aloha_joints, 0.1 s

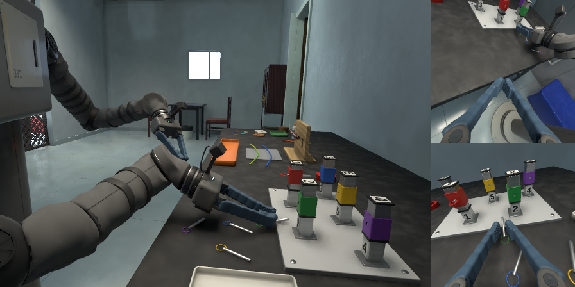R joints 23 32 -54 110 1 -97 -72, 602 -229 842, 86 -33 -39, -36 -93 0, 12. L joints 16 47 -29 122 -128 70 -29, 465 113 884, 29 -71 -64, -82 -53 22, 0. Camera 359 -707 1103, 25 95 -20, 97 -25 2
[0.286, 0.817, -0.505, 2.131, -2.226, 1.225, -0.512, 0.00, 0.407, 0.552, -0.938, 1.912, 0.021, -1.689, -1.253, 0.10]

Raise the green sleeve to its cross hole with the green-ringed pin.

[0.286, 0.817, -0.505, 2.132, -2.226, 1.225, -0.512, 0.00, 0.398, 0.553, -0.965, 1.892, -0.052, -1.670, -1.218, 0.10]
